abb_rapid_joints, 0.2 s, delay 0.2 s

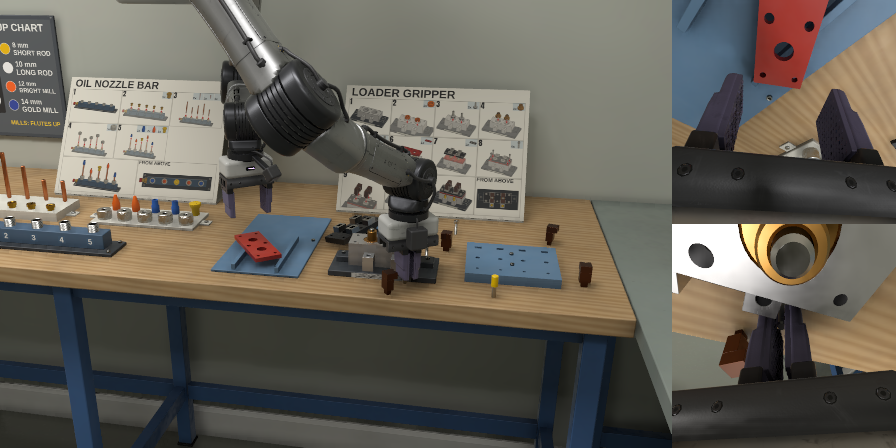R joints 39 24 -89 79 45 -63 -54, 406 -114 31, 1 0 -100, 87 48 1, 7. L joints -11 16 -71 112 -5 -93 17, 80 -3 91, 0 0 -100, -82 -58 0, 62. Torso joints 603. Base. Camera 500 -1310 573, -17 92 -36, 98 18 0
T_ROB_R: MoveAbsJ [39.4,24.3,-89.3,78.5,45.0,-63.5,-53.9], vmax, fine, tool0;
T_ROB_R: g_MoveTo 6.6;
T_ROB_L: MoveAbsJ [-10.9,15.8,-71.4,111.5,-5.3,-93.2,17.0], vmax, fine, tool0;
T_ROB_L: g_MoveTo 61.9;
Set_torso [603.2];
Set_base [0.0,0.0,0.0];

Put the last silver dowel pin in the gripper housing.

T_ROB_R: MoveAbsJ [41.0,26.7,-88.7,89.0,44.4,-70.3,-48.8], vmax, fine, tool0;
T_ROB_R: g_MoveTo 0.0;
T_ROB_L: MoveAbsJ [-10.9,15.9,-71.4,111.6,-5.3,-93.2,17.0], vmax, fine, tool0;
